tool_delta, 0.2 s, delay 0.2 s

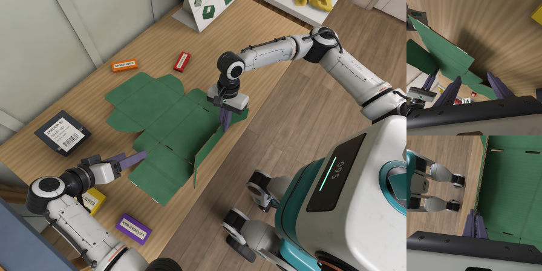R 138 670 319, 9 95 -29, -81 24 53, 2. L -178 641 190, 44 70 56, -86 51 3, 80. Base. Camera 743, 8 92 39, 100 -9 0

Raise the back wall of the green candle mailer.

R500499500500501500498 L505505532500501496500
